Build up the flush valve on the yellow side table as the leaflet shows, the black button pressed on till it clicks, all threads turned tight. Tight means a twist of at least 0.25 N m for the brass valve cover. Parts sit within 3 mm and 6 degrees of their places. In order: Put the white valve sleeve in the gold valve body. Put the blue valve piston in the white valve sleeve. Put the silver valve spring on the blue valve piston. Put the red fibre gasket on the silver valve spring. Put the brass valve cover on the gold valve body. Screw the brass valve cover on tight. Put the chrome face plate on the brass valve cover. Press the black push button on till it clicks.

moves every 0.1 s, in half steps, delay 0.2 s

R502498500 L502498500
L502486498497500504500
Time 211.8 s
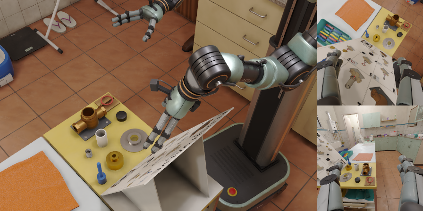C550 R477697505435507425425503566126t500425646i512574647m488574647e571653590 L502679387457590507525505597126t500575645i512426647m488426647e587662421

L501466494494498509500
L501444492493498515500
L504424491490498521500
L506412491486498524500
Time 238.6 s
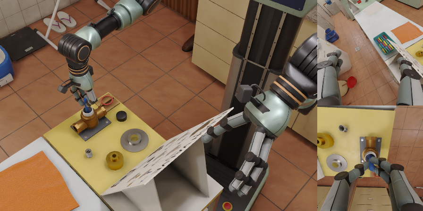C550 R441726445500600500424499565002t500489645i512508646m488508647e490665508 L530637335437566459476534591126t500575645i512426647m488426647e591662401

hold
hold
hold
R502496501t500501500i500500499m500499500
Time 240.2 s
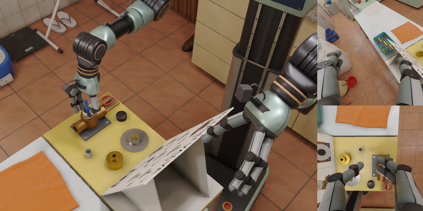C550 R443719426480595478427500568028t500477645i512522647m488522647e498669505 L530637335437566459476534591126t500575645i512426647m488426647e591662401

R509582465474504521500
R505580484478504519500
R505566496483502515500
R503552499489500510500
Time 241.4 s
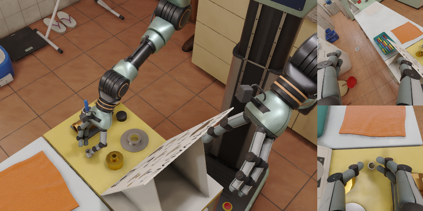C550 R445744413460582458429502570028t500476645i512522647m488522647e515673498 L530637335437566459476534591126t500575645i512426647m488426647e591662401

R500504500512500489500
R498506499518500483500
R499506497519500482500
R499506497519500482500
R498508499520500480500
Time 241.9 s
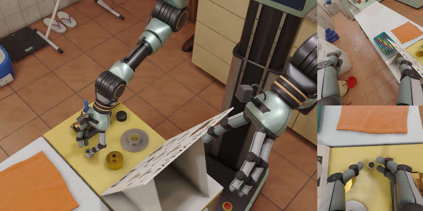C550 R445745413466587465429501571028t500476645i512522647m488522647e511673494 L530637335437566459476534591126t500575645i512426647m488426647e591662401

R498506499520500480500
R501506498521500483500
R501508498521500483500
R499508497519500482500
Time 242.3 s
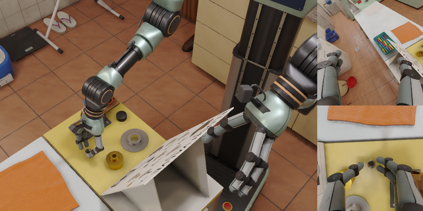C550 R444747412479595478429501571028t500476645i512522647m488522647e504670485 L530637335437566459476534591126t500575645i512426647m488426647e591662401

R497506498520500480500
R498506499520500480500
R500504500516500487500
hold
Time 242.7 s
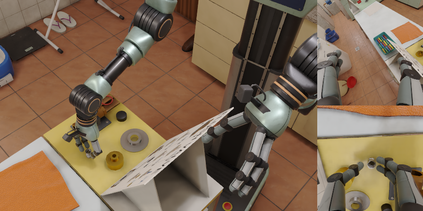C550 R444750412493600493430500571028t500476645i512522647m488522647e497665474 L530637335437566459476534591126t500575645i512426647m488426647e591662401

R503498502501500498500
hold
hold
Rt500504500i500495500m500495500
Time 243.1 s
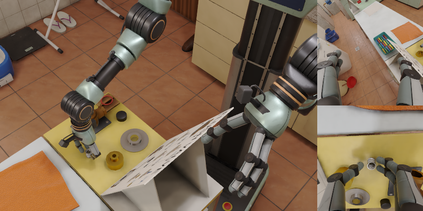C550 R444751412500600500429500571028t500476645i512522647m488522647e493661468 L530637335437566459476534591126t500575645i512426647m488426647e591662401

hold
Rt500504500i500495500m500495500
Rt500504501i500494500m500495500
Rt500504501i500495500m500495500
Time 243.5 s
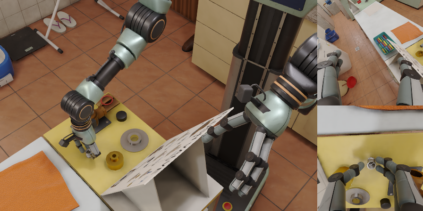C550 R444751412500600500429500571023t500479645i512519647m488519647e493660468 L530637335437566459476534591126t500575645i512426647m488426647e591662401

Rt500504500i500494500m500495500
Rt500506500i500494500m500494500
Rt500503499i500498499m500498499
Rt500506498i500497498m500496498
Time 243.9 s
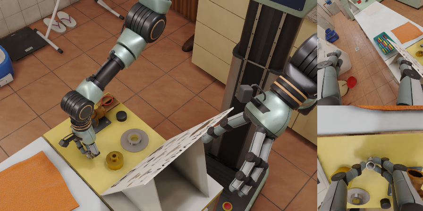C550 R444751412500600500429500571015t500483646i512514647m488515647e493660468 L530637335437566459476534591126t500575645i512426647m488426647e591662401

Rt500508496i500496497m500495497
R502490501i500495498
R502476501t500508497i500494498m500494498
R502460504t500507498m500493498
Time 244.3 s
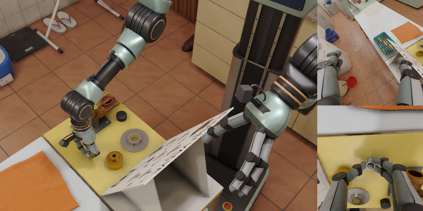C550 R444751412500600500430500571012t500484646i512513647m488514647e493660468 L530637335437566459476534591126t500575645i512426647m488426647e591662401

R502446504
R501434506500498500500
R501422510
R501412517501498498500
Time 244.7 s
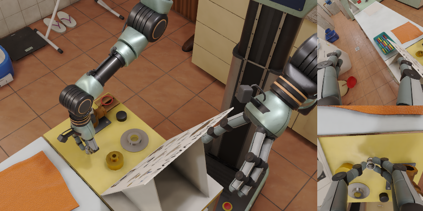C550 R444743412500600500430500571012t500484646i512513646m488514647e494663471 L530637335437566459476534591126t500575645i512426647m488426647e591662401

R498404525501496498500
R499408542
R496420564500498500500
R495446580500498500500
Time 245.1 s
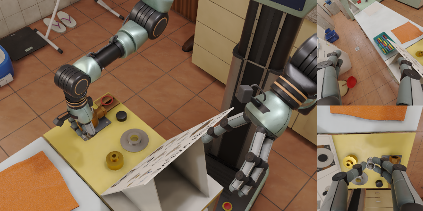C550 R444725415500600500428500569012t500484646i512512646m488514647e494665478 L530637335437566459476534591126t500575645i512426647m488426647e591662401

R493472591501496498500
R494494587
R494502575
R497504556
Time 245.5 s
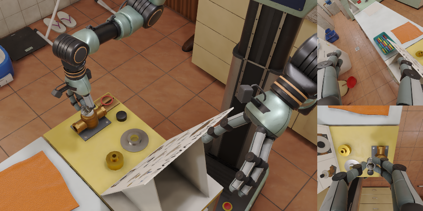C550 R443713431499600500427500568012t500484646i512512646m488514647e490666495 L530637335437566459476534591126t500575645i512426647m488426647e591662401

R499508538500498500500
R500508522
hold
R503498502
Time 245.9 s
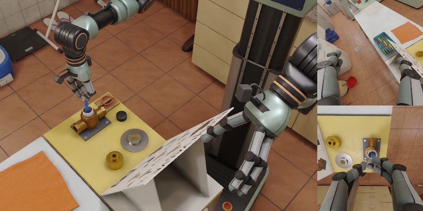C550 R442714444500600500426500567012t500484646i512512646m488514647e487663509 L530637335437566459476534591126t500575645i512426647m488426647e591662401

hold
hold
R500502500504500505500
R497506501506500509500
R500512500506500506500
